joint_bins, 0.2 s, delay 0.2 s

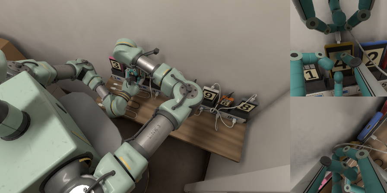R joints 83 -1 -90 97 82 -101 -75, 514 150 1033, 52 20 -83, -74 -39 -55, 13, tips 0 28 100, 6 -2 139, -8 -3 139. L joints 40 26 -94 116 6 -144 -96, 488 144 973, 95 31 0, 28 -86 42, 10, tips 0 0 146, 16 -10 108, -17 -10 109. Torso joints 449. Base. Camera 169 -295 1705, 28 39 -88, 75 -66 -5

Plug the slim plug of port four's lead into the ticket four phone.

129 128 128 128 129 128 128 0 128 128 128 128 128 128 128 128 129 128 128 128 128 128 128 128 24 128 128 128 128 128 128 128 128 128 128 128 128 128
